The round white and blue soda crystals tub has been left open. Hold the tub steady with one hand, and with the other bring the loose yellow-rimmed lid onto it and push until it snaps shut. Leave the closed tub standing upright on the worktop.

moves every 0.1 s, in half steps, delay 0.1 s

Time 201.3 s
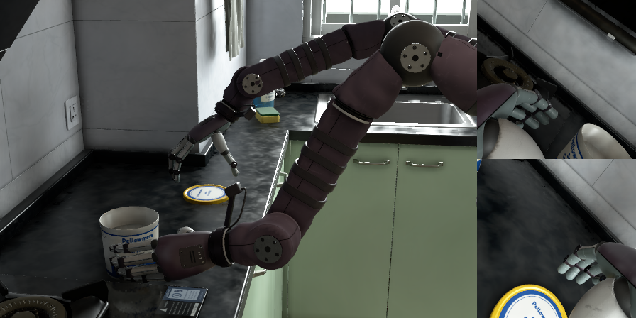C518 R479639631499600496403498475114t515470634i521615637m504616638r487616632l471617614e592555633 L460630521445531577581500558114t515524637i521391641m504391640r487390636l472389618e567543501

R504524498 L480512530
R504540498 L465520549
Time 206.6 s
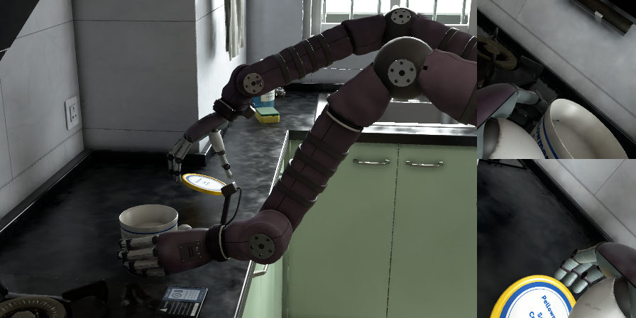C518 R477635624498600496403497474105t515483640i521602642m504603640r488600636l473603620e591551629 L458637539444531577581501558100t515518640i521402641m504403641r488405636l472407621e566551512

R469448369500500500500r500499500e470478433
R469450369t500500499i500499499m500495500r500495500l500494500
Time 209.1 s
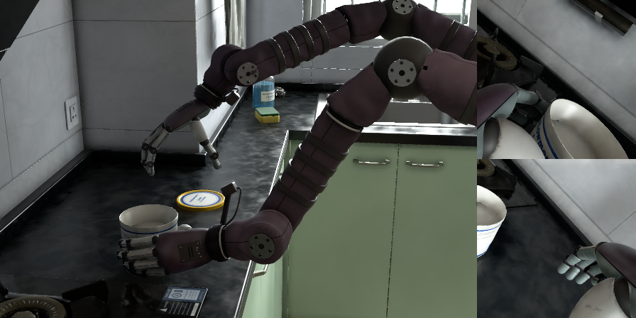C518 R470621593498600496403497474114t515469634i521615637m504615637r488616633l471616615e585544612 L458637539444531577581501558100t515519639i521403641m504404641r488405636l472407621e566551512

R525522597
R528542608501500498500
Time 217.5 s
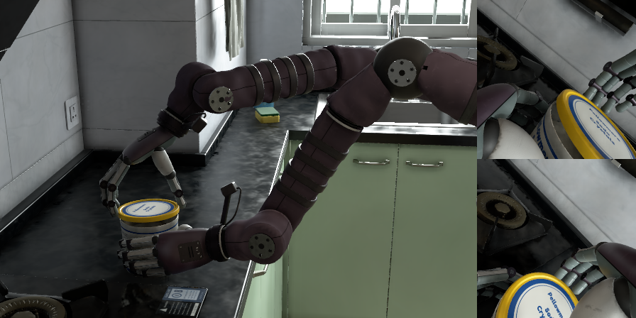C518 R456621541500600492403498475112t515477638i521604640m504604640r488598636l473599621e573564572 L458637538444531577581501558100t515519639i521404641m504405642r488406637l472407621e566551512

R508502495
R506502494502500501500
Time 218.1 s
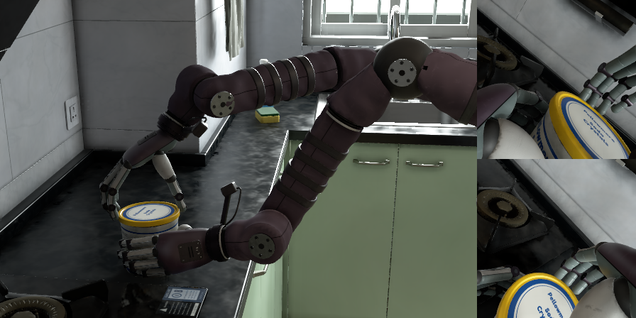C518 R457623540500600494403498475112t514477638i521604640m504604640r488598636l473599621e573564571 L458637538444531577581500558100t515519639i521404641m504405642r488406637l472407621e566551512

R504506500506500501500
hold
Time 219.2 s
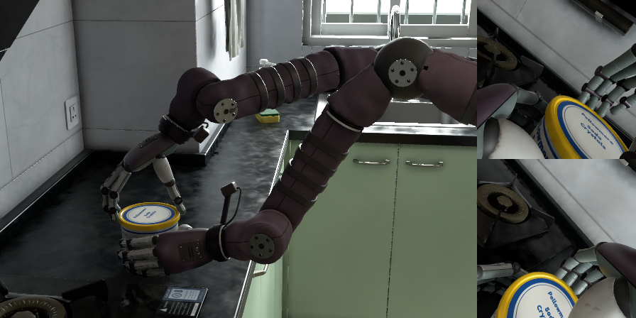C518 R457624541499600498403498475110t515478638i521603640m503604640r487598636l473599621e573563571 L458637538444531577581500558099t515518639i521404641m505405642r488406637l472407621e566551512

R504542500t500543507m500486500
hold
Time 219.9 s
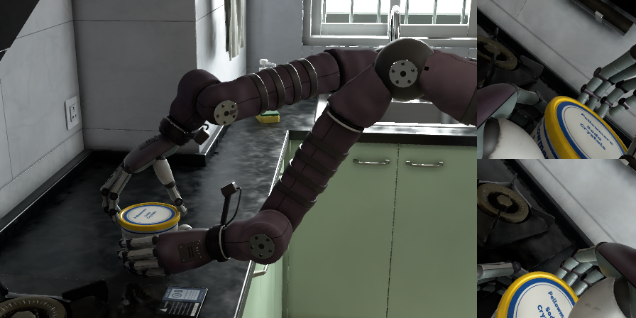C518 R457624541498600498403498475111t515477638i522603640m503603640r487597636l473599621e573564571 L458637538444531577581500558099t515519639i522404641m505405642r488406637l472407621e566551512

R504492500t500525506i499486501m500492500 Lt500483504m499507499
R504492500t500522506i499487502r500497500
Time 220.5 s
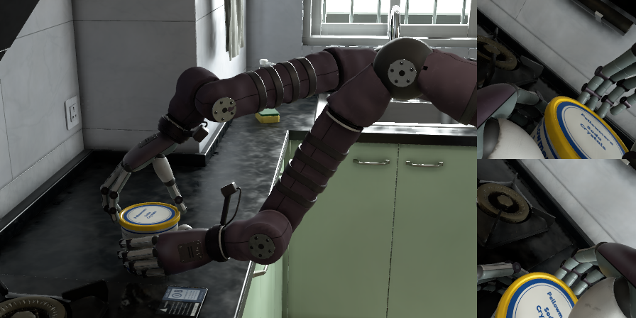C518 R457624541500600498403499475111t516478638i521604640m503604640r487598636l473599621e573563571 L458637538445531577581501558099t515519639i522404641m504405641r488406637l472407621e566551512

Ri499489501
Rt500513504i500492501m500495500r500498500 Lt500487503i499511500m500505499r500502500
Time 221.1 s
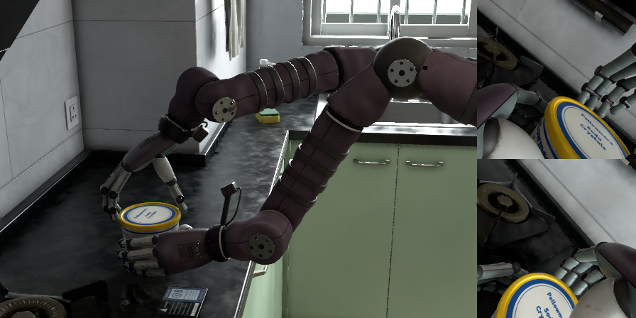C518 R457624541499600498403499475114t516476637i522604640m504605640r487598636l473600621e573563571 L458637538445531577581501558103t515521638i521403641m504404641r488406637l472407621e566551512

Rt500491494i500512496m500511496r500518497l499516494 L501496498t500505498i500487499m500485499r500486500l500484497
R504496500t499495497i499509497m500509497 L503496495t500503499i500489500m500488500r500487499l500485497
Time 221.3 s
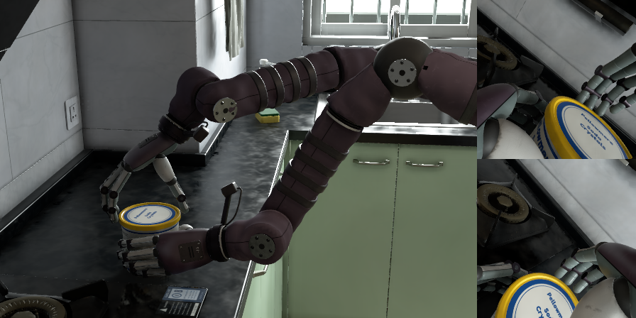C518 R457624541499600498403499475114t516472636i522608640m503608640r487602636l472602621e573563571 L458637539445531577581500558108t515524638i521400641m504401641r488401637l472403621e566551512

R506480501t502499500l499512494 L513490482i500493500
R508460502 L527484467m500499500
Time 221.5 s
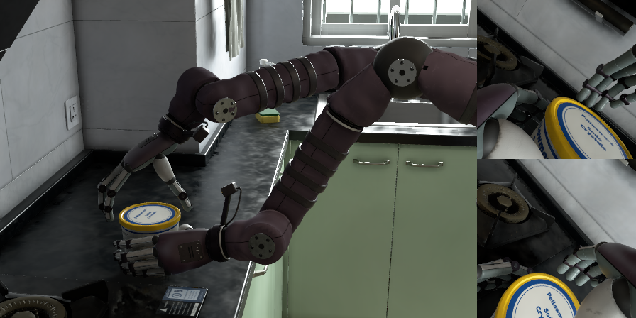C518 R457624541499600498403499475114t515468633i521615637m503615637r487615633l472615616e573563571 L458637538445531577581500558114t515526637i521390641m504390641r488391636l472389618e566551512

R508434510t502501501 L542476446t500499501
R510418518 L554468430
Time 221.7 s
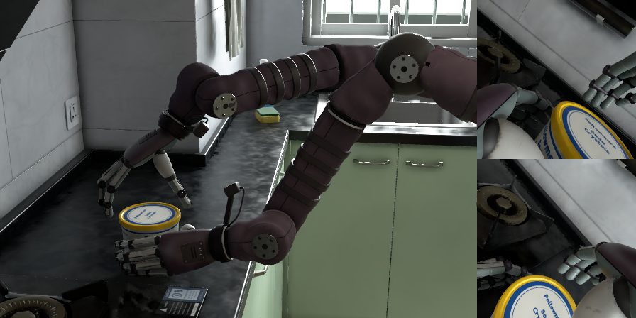C518 R457621541499600498403499475114t517469634i521616637m503616637r487616633l471617615e573562571 L460636535444531577581500558114t515526637i521390641m504390641r488390636l472389618e567549511

R514408532t498500499 L561458418e517440457
R516408543 L563450415
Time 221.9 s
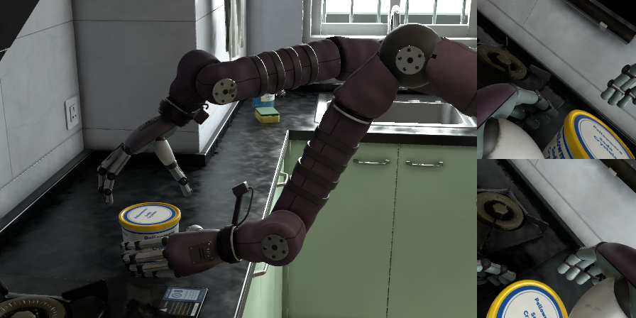C518 R457614542499600498403498475114t517469634i521616637m503616637r487616633l471617614e574559571 L464633530444531577581501558114t515525637i521390641m504390641r488390636l472389618e568545508

R518414551 L560444420
R517426553 L554442430
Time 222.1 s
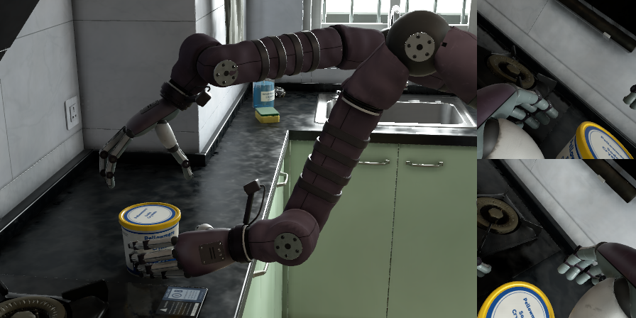C518 R458607545499600498403498475114t516470634i521616637m503616637r487616633l471617614e575555573 L469629523444531577581501558114t515525637i521390641m504390641r488390636l472389618e569540504

R516438547 L546446444
R515452542 L537454455
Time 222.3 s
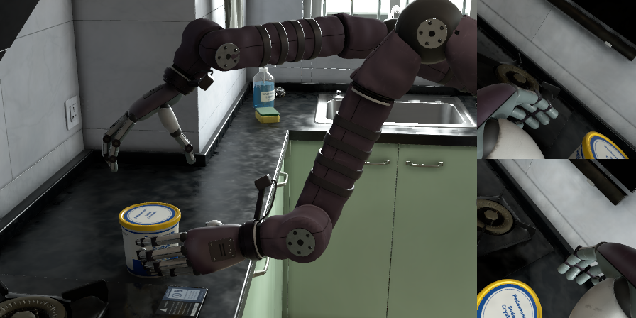C518 R459601549499600498403498475114t516470634i521616637m503616637r487616633l471617614e576551576 L473625517444531577581500558114t515525637i521390641m504390641r488390636l472389618e572534500

R513468529 L525470471
R509482517
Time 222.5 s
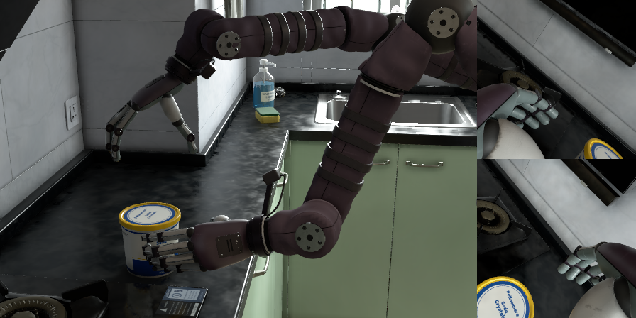C518 R460597553499600498403498475114t516470634i521616637m503616637r487616633l471617614e577549579 L476621514444531577581500558114t515525637i521390641m504390641r488390636l472389618e574530497

R506492506 L506494494
hold
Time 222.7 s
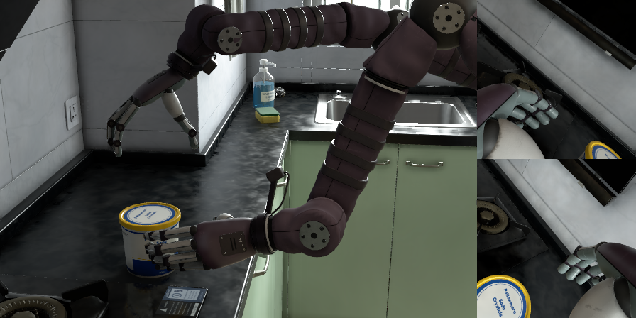C518 R460596554499600498403499475114t516470634i521616637m503616637r487616633l471617614e577547580 L476620513444531577581500558114t515525637i521390641m504390641r488390636l472389618e575528496

hold
hold
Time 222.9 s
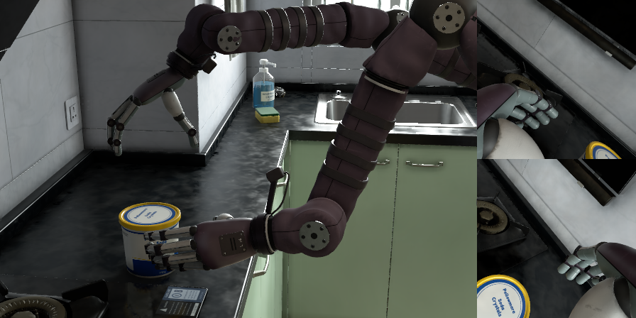C518 R460596554499600498403499475114t516470634i521616637m503616637r487616633l471617614e577547580 L476620512445531577581500558114t515525637i521390641m504390641r488390636l472389618e575528495

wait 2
R505498503 L502496504
R505500503
hold
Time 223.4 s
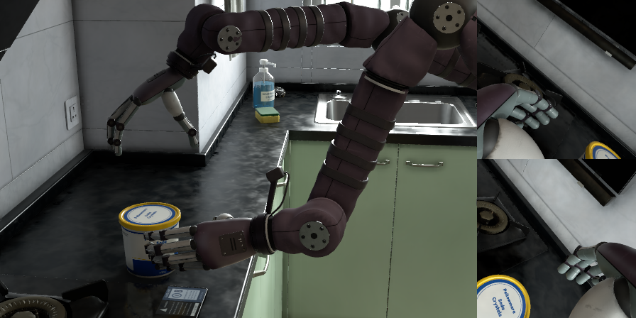C518 R460596554499600498403499475114t516470634i521616637m503616637r487616633l471617614e577547580 L476620512445531577581500558114t515525637i521390641m504390641r488390636l472389618e575528495

hold
hold
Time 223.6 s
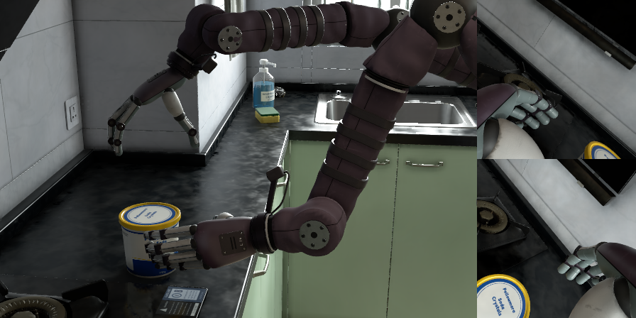C518 R460596554499600498403499475114t516470634i521616637m503616637r487616633l471617614e577547580 L476620513445531577581500558114t515525637i521390641m504390641r488390636l472389618e575528495

hold
hold
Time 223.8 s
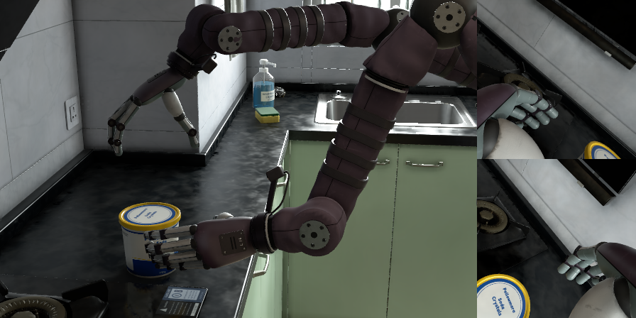C518 R460596554499600498403499475114t516470634i521616637m503616637r487616633l471617614e577547580 L476620513445531577581500558114t515525637i521390641m504390641r488390636l472389618e575528495

hold
hold
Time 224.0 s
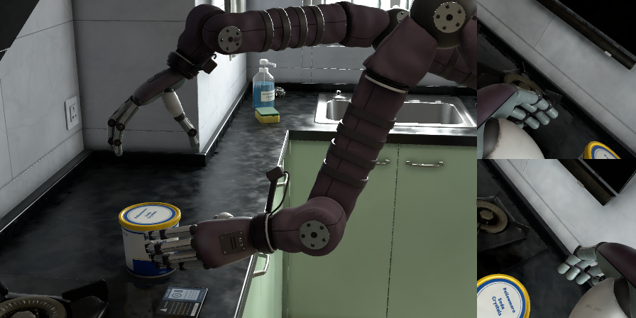C518 R460596554499600498403499475114t516470634i521616637m503616637r487616633l471617614e577547580 L476620513445531577581500558114t515525637i521390641m504390641r488390636l472389618e575528495

hold
hold
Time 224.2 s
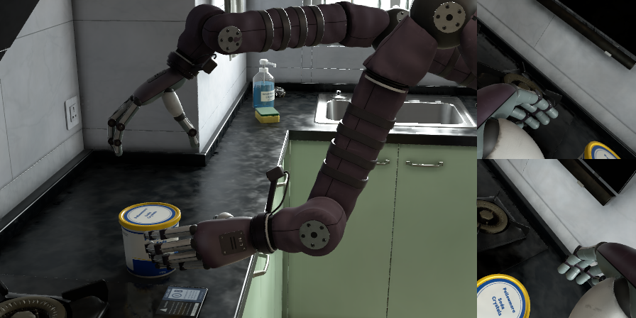C518 R460596554499600498403499475114t516470634i521616637m503616637r487616633l471617614e577547580 L476620513445531577581500558114t515525637i521390641m504390641r488390636l472389618e575528495

done
